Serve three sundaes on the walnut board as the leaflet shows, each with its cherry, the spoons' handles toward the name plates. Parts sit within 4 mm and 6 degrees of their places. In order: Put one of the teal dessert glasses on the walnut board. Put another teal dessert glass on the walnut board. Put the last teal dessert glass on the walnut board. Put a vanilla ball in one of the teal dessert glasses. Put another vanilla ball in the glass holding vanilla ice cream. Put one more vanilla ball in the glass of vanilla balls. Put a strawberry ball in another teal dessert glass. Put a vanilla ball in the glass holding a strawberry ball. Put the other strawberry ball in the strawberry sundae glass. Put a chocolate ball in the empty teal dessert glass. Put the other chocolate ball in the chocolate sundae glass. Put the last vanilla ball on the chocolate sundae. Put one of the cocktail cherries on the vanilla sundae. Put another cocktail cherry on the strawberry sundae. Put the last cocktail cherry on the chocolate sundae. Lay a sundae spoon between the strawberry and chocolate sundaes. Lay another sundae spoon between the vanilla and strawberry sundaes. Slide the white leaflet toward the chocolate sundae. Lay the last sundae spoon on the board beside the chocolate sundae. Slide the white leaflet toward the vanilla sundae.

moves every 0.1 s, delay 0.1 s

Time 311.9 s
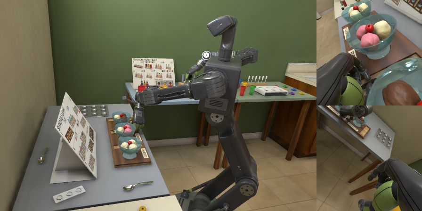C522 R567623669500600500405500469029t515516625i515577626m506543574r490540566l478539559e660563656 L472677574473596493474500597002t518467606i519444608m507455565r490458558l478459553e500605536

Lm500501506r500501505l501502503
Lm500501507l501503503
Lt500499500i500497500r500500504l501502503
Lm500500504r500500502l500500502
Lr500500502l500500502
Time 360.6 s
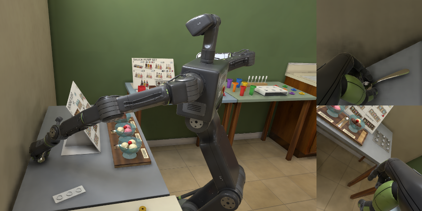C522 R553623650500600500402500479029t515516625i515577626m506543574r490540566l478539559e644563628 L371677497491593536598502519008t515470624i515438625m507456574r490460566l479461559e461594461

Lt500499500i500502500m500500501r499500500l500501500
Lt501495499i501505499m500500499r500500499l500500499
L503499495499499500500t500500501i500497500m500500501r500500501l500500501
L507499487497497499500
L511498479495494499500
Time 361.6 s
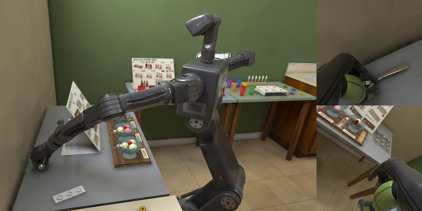C522 R553623650500600500402500479029t515516625i515577626m506543574r490540566l478539559e644563628 L377677483490596525595503530004t515467625i516439625m507456575r490460566l479461560e464588450

L516499469494496497500
L516499468495497497500
L516499468496498498500
L515499467497499499500
L514499467
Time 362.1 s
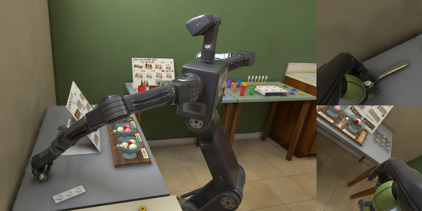C522 R553623650500600500402500479029t515516625i515577626m506543574r490540566l478539559e644563628 L387677464492599513593503538005t515467625i516439625m507456575r490460566l479461560e469585440

L513499467
L513499466500501500500
L513499466500502500500
L512500469
L509500474500502499500
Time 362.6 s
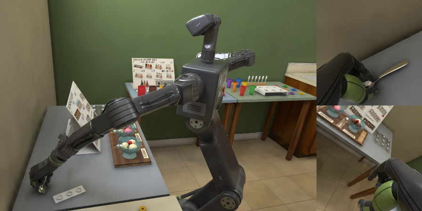C522 R553623650500600500402500479029t515516625i515577626m506543574r490540566l478539559e644563628 L393677448492599511593503537005t515467625i516439625m507456575r490460566l479461560e477583429

L506495482
L501486494
L498478506
L494471517
L492470522
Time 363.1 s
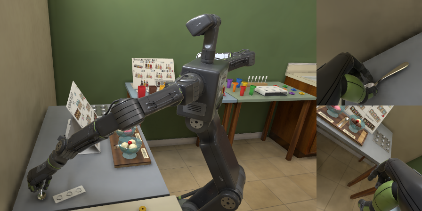C522 R553623650500600500402500479029t515516625i515577626m506543574r490540566l478539559e644563628 L396672440494599512594502535005t515467625i516439625m507456575r490460566l479461560e482580425

L492474524
L494483518
L497492509
hold
hold
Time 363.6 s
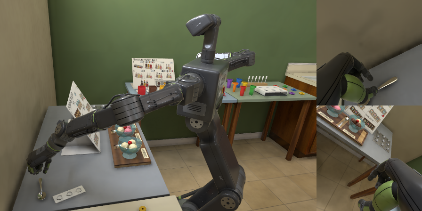C522 R553623650500600500402500479029t515516625i515577626m506543574r490540566l478539559e644563628 L393661449494599511594502535005t515467625i516439625m507456575r490460566l479461560e481578425

hold
hold
L500500500
L500500501
hold
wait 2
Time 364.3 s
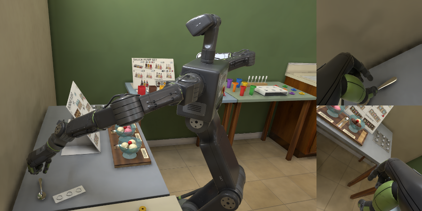C522 R553623650500600500402500479029t515516625i515577626m506543574r490540566l478539559e644563628 L393661449494599511594502535005t515467625i516439625m507456575r490460566l479461560e481578425

L500501506494499499500
L500503512487497498500
L500504518482495496500
L500506520479493495500
L500506521478493494500
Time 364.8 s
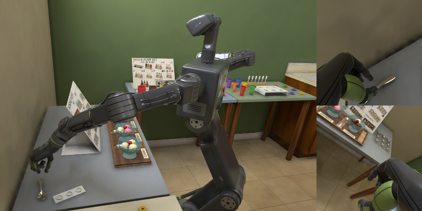C522 R554623650499600500402500479029t515516625i515577626m506543574r490540566l478539559e644563628 L393663453498600492592505540005t515467625i516439625m507456575r490460566l479461560e475578431

L500506521478493494500
L501505517482494494500
L501504513486495495500
L501502506
L501500502
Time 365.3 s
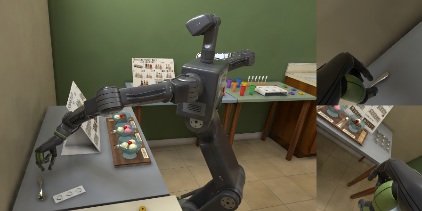C522 R553623651500600500402500479029t515516625i515577626m506543574r490540566l478539559e644563628 L393666461510592461588510547005t515467625i516439625m507456575r490460566l479461560e462581451

L501499499499500500500
hold
L500499500500500500500
hold
Lt499505501i499494502
Lt499517502i498483503
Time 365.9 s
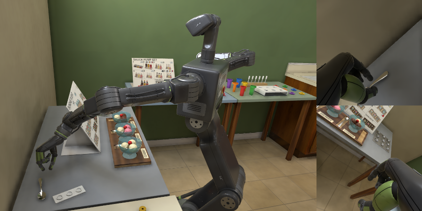C522 R553623650500600500402500479029t515516625i515577626m506543574r490540566l478539559e644563628 L393666461511591460588510547005t515467625i516439625m507456575r490460566l479461560e461582453

Lt500531501i499471501
Lt501534499i499470499
Lt501526497i501479498
Lt500515497i501485497
Lt500508497i501491497
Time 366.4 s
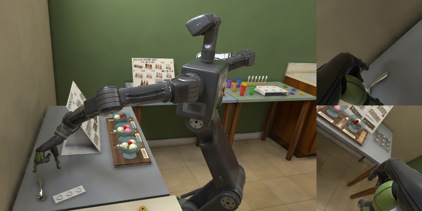C522 R553623650500600500402500479029t515516625i515577626m506543574r490540566l478539559e644563628 L393666461511591460588510547059t515504625i514404626m507456575r490460566l479461560e461582453

Lt500504499
hold
Lt500501500
hold
L499500499t500494501i500506500
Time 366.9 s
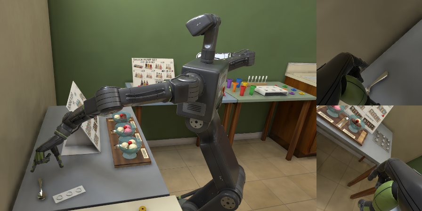C522 R553623650500600500402500479029t515516625i515577626m506543574r490540566l478539559e644563628 L393666461511591460588510547070t515512623i515399625m507456575r490460566l479461560e461582453

L493505497t500489501i500511500
L487510495t500487501
L484512494501500500500t500489497i500511490
L486509495t500489492i501512483
L492505497t500487483i501510484
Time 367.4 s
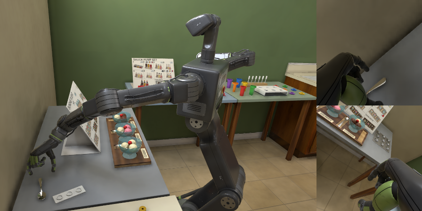C522 R553623650500600500402500479029t515516625i515577626m506543574r490540566l478539559e644563628 L387670459511591461587510548045t516496623i515416620m507456575r490460566l479461560e460585457

Lt500490485i501509491
Lt501489490i501510498
Lt501489497i500505500
Lt501489499i500505500
Lt500498500i500504500
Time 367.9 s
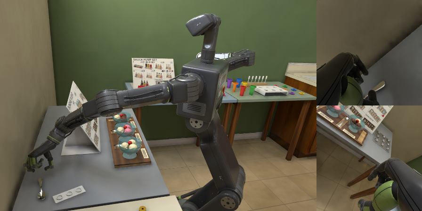C522 R553623650500600500402500479029t515516625i515577626m506543574r490540566l478539559e644563628 L386671459511592461587510547022t517479607i517430608m507456575r490460566l479461560e460587459

hold
Lt500501500i500502500
Lt500497500
L502503498t500499500
L503514493t500498499i500503499m500500499r500500499l500500499
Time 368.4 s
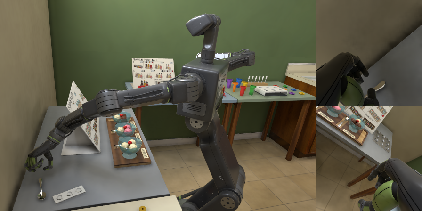C522 R553623650500600500402500479029t515516625i515577626m506543574r490540566l478539559e644563628 L386671459511592461587510547015t517475607i517433608m507456574r490460566l479461560e460587459

L504523489t500500499i500501500m499500500l501500500
L504523489t500499500i500499500l501500500
L503516492t501499500i500499500
L501508496499500501500i500499500
Lt500499500
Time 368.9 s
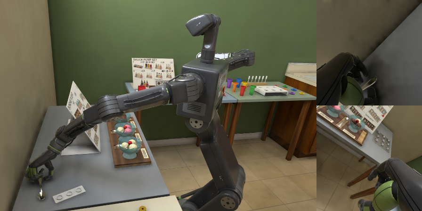C522 R553623650500600500402500479029t515516625i515577626m506543574r490540566l478539559e644563628 L387681455511591461587510547013t517473606i517434608m506456574r490460566l479461560e461593460

L501501499500500500500
hold
hold
Lt501496501i500505500
hold
Li501505500
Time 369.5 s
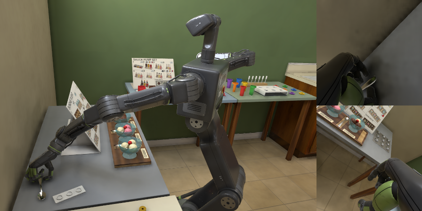C522 R554623651499600500402499479029t515516625i515577626m506543574r490540566l478539559e644563628 L387681455510591461587510547012t517472606i517434608m506456574r490460566l479461560e461593460

Li501505500
Lt501498500i501505500
Li500505500
Lt501497501i500505500
Lt500497501i500505500
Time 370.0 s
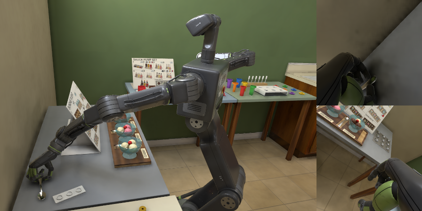C522 R554623651499600500402499479029t515516625i515577626m506543574r490540566l478539559e644563628 L387681455510591461587510547004t517468606i519441608m506456574r490460566l479461560e461593460

Lt501501500i500501499
Lt501498498i501503497m501500499l500500499
Lt501497498i501504497m501500497r500499498l500500498
Lr500500497l500500497
Lm500500497r500500497
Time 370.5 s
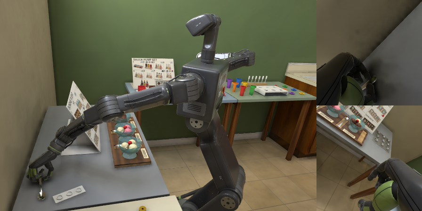C522 R553623650499600500402499479029t515516625i515577626m506543574r490540566l478539559e644563628 L387681455510591461587510547001t517466605i519443608m507456572r490460564l479461558e461593460

Lm500500497r500500497l500500498
Ll500499498
L500498500
L499490503
L498481507m500500499r499499499
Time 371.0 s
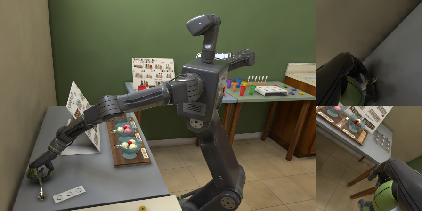C522 R553623650500600500402500479029t515516625i515577626m506543574r490540566l478539559e644563628 L387681455510591461587510547001t518466606i519443608m507456569r490460561l479460555e461593460

L498475509m500499498r499499498l500500499
L499476509m500500497l500499498
L500485505m500500498r500499498
hold
L500499499
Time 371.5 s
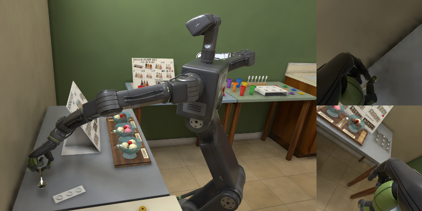C522 R553623651500600500402500479029t515516625i515577626m506543574r490540566l478539559e644563628 L386671459510591461587511547001t518466606i519443608m507456566r490458559l478459553e460587459

hold
L504497497500501500500
L516492489500504500500
L529485482500508500500
L542480486500512500500
